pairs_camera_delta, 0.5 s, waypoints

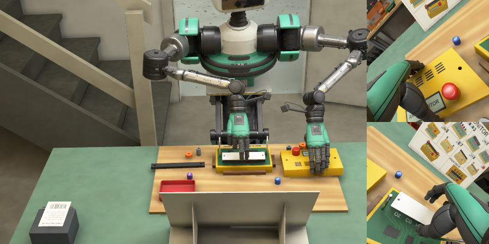R 212 101 1834, 7 85 52, -6 53 -85, 59, tips 15 10 124, 24 83 126, 7 84 125, -10 40 66, -21 39 59. L 451 137 1842, 6 85 52, 4 -52 85, 96, tips 15 19 120, 21 -113 120, 4 -112 123, -12 -112 119, -28 -104 102. Base. Camera 1151, -6 -85 -53

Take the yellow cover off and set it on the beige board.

R: position x=+1 y=+7 z=+4 grip=-10 thumb thumb_x=+0 thumb_y=+6 thumb_z=+0 index index_x=+0 index_y=-5 index_z=+0 middle middle_x=+0 middle_y=-5 middle_z=+0 ring ring_x=+0 ring_y=+0 ring_z=+0 little little_x=+0 little_y=+0 little_z=+0 | L: position x=+0 y=+2 z=+1 rotation rx=-0.1 ry=+0.0 rz=+0.0 thumb thumb_x=-1 thumb_y=-5 thumb_z=+1 index index_x=+0 index_y=+5 index_z=+2 middle middle_x=+0 middle_y=+3 middle_z=+1 ring ring_x=+0 ring_y=+3 ring_z=+0 little little_x=+0 little_y=+0 little_z=+1 | base forward=+0 left=+0 turn_left=+0.0
